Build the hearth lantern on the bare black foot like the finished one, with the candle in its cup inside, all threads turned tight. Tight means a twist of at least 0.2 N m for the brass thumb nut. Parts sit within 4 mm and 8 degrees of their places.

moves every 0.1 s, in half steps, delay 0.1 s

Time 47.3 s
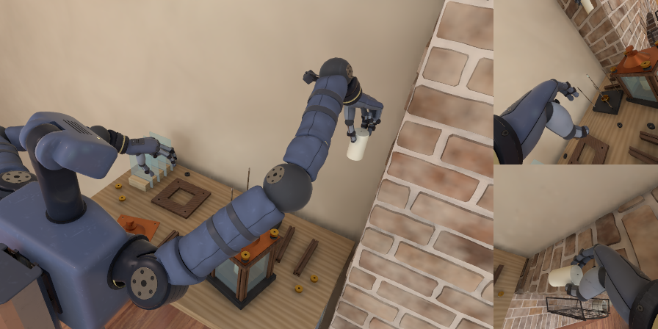C538 R580644476521596484576494565037t515520624i524572625m506572625r490542557l479540553e526628396 L443711513545588512414547479066t515494624i524413625m506413625r490459566l478461560e320690505

R415486480
R407484478
R413484480
R425488484
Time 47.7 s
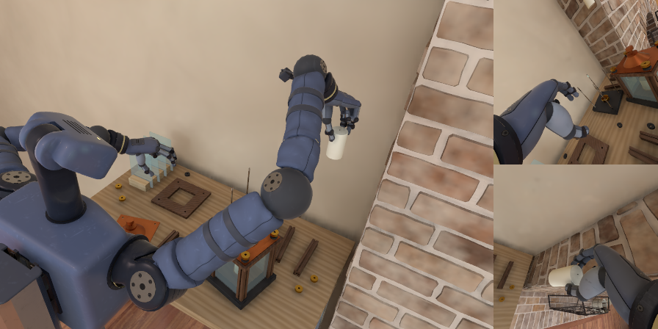C538 R562642472522596484576493565037t515520624i524572625m506572625r490542557l479540553e523623387 L443711513545588512414547479066t515494624i524413625m506413625r490459566l478461560e320690505

R447492491
R469494495
R487498498
hold
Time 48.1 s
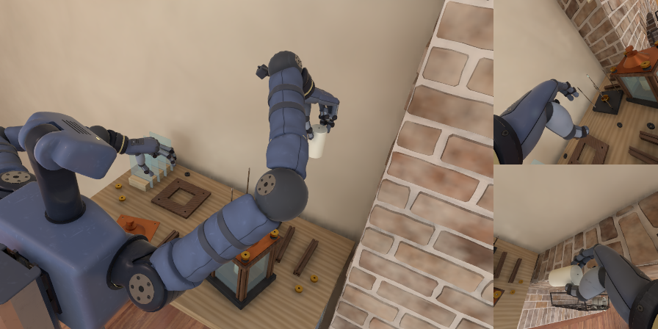C538 R552640470522596484576493565037t515520624i524572625m506572625r490542557l479540553e522622385 L443711513545588512414547479066t515494624i524413625m506413625r490459566l478461560e320690505

hold
hold
R498498499 B501500500
B510500500
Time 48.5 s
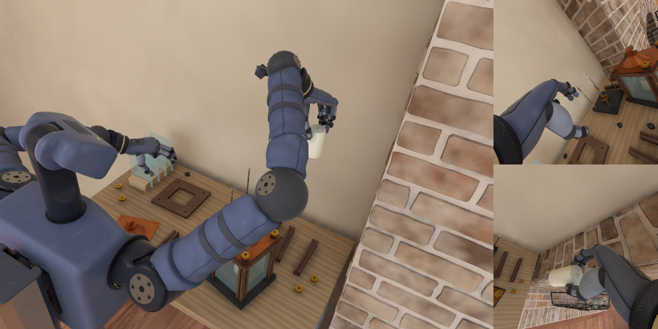C538 R552640470521596484576494565037t515520624i524572625m506572625r490542557l479540553e522621385 L443711513545588512414547479066t515494624i524413625m506413625r490459566l478461560e320690505

B524500500
B536500501
B539500501
B531500501
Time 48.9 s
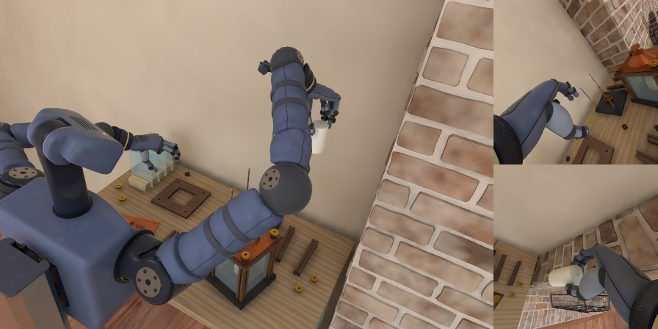C538 R555639476522596485576493565037t515520624i524572625m506572625r490542557l479540553e526621393 L447711519546588512414547479066t515494624i524413625m506413625r490459566l478461560e325690513

B515500500
hold
hold
hold
